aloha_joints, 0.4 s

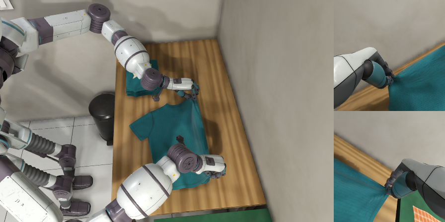R joints 76 43 -52 89 38 -65 40, 876 -270 121, 7 0 -100, 100 -1 7, 0, tips 22 49 154, 31 66 155, 6 62 153. L joints 93 44 -92 101 1 -57 91, 861 148 115, 49 0 -87, -87 0 -49, 0, tips 20 -47 154, 30 -60 154, 6 -62 155. Torso joints 473. Base. Camera 684 -688 1181, 2 58 -81, 100 -9 -3
[1.617, 0.774, -1.607, 1.768, 0.016, -0.993, 1.593, 0.00, 0.020, -0.047, 0.154, 0.030, -0.060, 0.154, 0.006, -0.062, 0.155, 1.324, 0.751, -0.914, 1.559, 0.659, -1.138, 0.690, 0.00, 0.022, 0.049, 0.154, 0.031, 0.066, 0.155, 0.006, 0.062, 0.153, 0.473, 0.000, 0.000, 0.000]

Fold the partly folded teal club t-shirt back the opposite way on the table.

[1.577, 0.783, -1.624, 1.790, -0.045, -1.008, 1.637, 0.00, 0.026, -0.087, 0.135, 0.028, -0.035, 0.141, 0.007, -0.047, 0.147, 1.310, 0.749, -0.931, 1.542, 0.671, -1.134, 0.688, 0.00, 0.027, 0.090, 0.134, 0.028, 0.038, 0.142, 0.007, 0.052, 0.148, 0.473, 0.000, 0.000, 0.000]
